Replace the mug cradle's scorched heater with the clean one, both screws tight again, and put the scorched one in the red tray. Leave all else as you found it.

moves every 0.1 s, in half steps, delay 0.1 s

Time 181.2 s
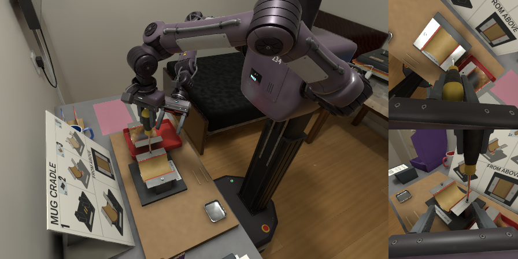C542 R485643402476546415404500528070e510585532 L470624389501600500415500553029e542533363

L503502499499612502500e497506503
L503502499499612502500e497506503
L503502499500612500500e497504503
L503502499500612500500e497504503
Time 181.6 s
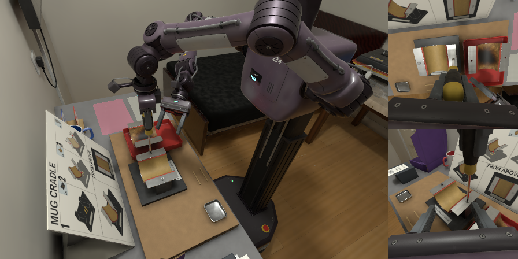C542 R485643402476546415404500528070e510585532 L471624389500600500485500599029e543533363

L503502499502612501500e497504501
L503502499502612501500e497506501
L503502499500612500500e497506501
L504502499500608500500e497504501
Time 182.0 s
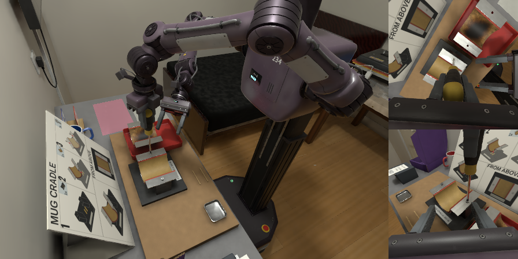C542 R485643402476547415404500528070e510585532 L470624389500600500565500576029e543533364

L504502499502590501500e496504499
L504502499502570501500
L503502499500564500500e497506503
L503502499500562500500
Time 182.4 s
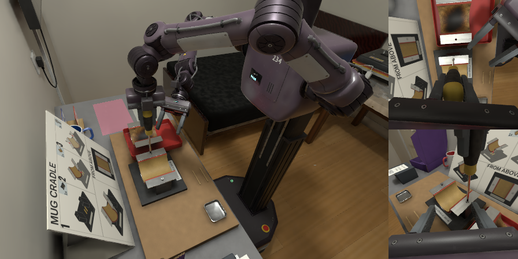C542 R485643402476547415404500528070e510585532 L471624389500600500598500522029e543532363

L503502499500562500500e497506503
L504502499500560500500
L504502499500538500500
hold
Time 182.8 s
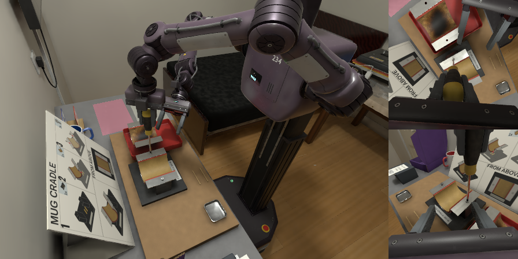C542 R485643402476547415404500528070e510585532 L470624389500600500598500481029e543532364

hold
L504500499500498500500
L504496499500494500500
L504480499500494500500
